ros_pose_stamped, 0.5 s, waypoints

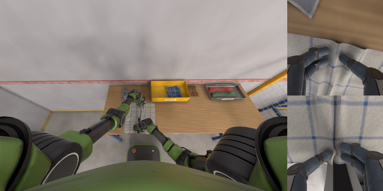R 302 41 16, 1 -3 -100, 6 -100 3, 16, tips 0 -15 143, 12 17 146, -12 18 145. L 579 27 16, 0 3 -100, 6 -100 -3, 18, tips 0 16 144, 12 -19 146, -12 -19 146. Base. Head 0 58. Camera 100 -1 978, 53 0 -85, 0 -100 0
right_pose: {position: {x: 0.3022, y: 0.0409, z: 0.0157}, orientation: {x: 1.000, y: 0.028, z: 0.003, w: 0.014}}
right_gripper: {position: 0.0156}
right_thumb: {thumb_x: 0.0000, thumb_y: -0.0152, thumb_z: 0.1433}
right_index: {index_x: 0.0115, index_y: 0.0173, index_z: 0.1456}
right_middle: {middle_x: -0.0115, middle_y: 0.0177, middle_z: 0.1453}
left_pose: {position: {x: 0.5791, y: 0.0271, z: 0.0160}, orientation: {x: -0.999, y: -0.032, z: -0.001, w: 0.013}}
left_gripper: {position: 0.0177}
left_thumb: {thumb_x: 0.0000, thumb_y: 0.0160, thumb_z: 0.1436}
left_index: {index_x: 0.0115, index_y: -0.0189, index_z: 0.1457}
left_middle: {middle_x: -0.0115, middle_y: -0.0188, middle_z: 0.1458}
base: {forward: 0.0000, left: 0.0000, turn_left: 0.000}
head: {pan: -0.001, tilt: 1.014}

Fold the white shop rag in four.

right_pose: {position: {x: 0.3018, y: 0.0401, z: 0.0123}, orientation: {x: 0.999, y: 0.028, z: 0.002, w: 0.016}}
right_gripper: {position: 0.0251}
right_thumb: {thumb_x: 0.0000, thumb_y: -0.0207, thumb_z: 0.1456}
right_index: {index_x: 0.0115, index_y: 0.0190, index_z: 0.1462}
right_middle: {middle_x: -0.0115, middle_y: 0.0193, middle_z: 0.1471}
left_pose: {position: {x: 0.5783, y: 0.0287, z: 0.0124}, orientation: {x: -0.999, y: -0.032, z: -0.001, w: 0.013}}
left_gripper: {position: 0.0033}
left_thumb: {thumb_x: 0.0000, thumb_y: 0.0097, thumb_z: 0.1428}
left_index: {index_x: 0.0115, index_y: -0.0104, index_z: 0.1441}
left_middle: {middle_x: -0.0115, middle_y: -0.0105, middle_z: 0.1443}
base: {forward: 0.0000, left: 0.0001, turn_left: 0.000}
